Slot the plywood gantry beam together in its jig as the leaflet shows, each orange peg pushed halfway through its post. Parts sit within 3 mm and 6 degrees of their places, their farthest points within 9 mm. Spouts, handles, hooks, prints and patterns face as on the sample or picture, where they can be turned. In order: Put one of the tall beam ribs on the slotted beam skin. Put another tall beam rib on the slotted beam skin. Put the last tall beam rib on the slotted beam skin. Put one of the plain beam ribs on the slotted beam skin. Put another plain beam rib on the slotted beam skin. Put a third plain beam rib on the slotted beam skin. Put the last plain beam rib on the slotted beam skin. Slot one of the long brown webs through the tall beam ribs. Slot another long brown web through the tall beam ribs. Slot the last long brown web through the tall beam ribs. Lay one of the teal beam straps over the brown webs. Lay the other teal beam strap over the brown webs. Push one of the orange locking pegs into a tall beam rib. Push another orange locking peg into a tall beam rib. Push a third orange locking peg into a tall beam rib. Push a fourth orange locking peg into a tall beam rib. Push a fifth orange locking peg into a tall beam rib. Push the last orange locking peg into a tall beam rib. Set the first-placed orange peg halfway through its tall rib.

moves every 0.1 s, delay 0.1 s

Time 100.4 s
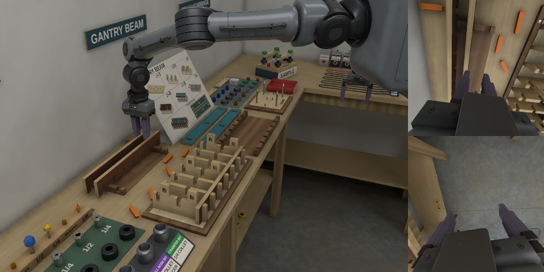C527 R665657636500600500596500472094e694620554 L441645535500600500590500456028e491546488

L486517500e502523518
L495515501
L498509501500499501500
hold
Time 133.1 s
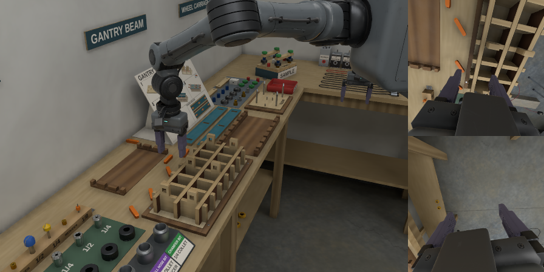C527 R665657636500600500596500472094e694621554 L474639500501600502591500460060e509533445

L523506560e477515532
L522506560500500500500e477517536
L522507560
L522507560
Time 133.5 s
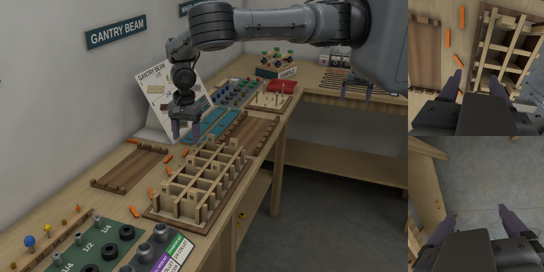C527 R665657636500600500596500472094e694621554 L484642527501600502592500460060e498540462

L522506560499500500500
L522506559
L522506560500501501500
L522506560
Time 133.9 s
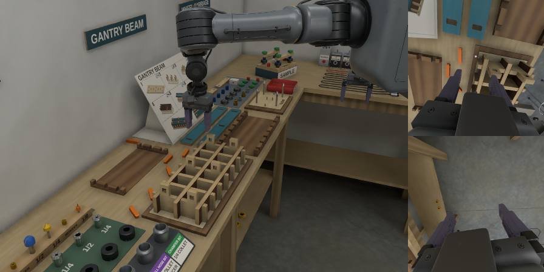C527 R665657636500600500596500472094e694621554 L494644553500600501591500459060e492546486

L522507560
L522507559e503510560
L521506559e508508560
L521505561
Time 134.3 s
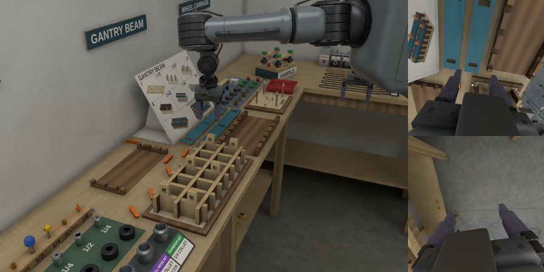C527 R665657636500600500596500472094e694621554 L503647580500600501591500459060e493552512

L522507559499500500500
L522510557
L518522548500500501500
L513533534
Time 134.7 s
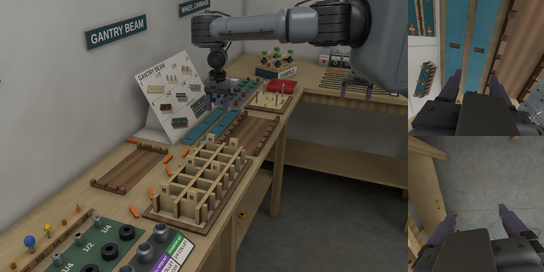C527 R665657636500600500596500472094e694621554 L512651602500600500591500459060e500556532

L507531517
L501521505
L498511500
L499505500
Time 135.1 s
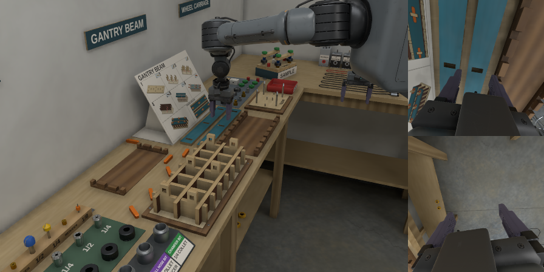C527 R665657636500600500596500472094e694621554 L514663609500600500591500459060e508563543

hold
hold
hold
L500504499
L502510498500500499500
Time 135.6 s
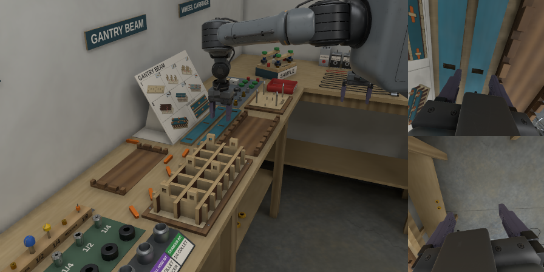C527 R665657636500600500596500472094e694621554 L514663609499600500591501459060e508563543

L503518498
L502522499
L501519499
L501512500
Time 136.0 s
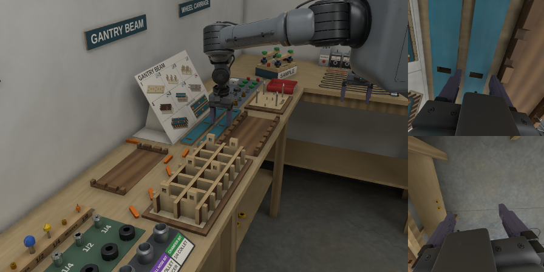C527 R665657636500600500596500472094e694621554 L515671609500600500591500459060e510567544

L499506500
hold
hold
L501500500500500500460
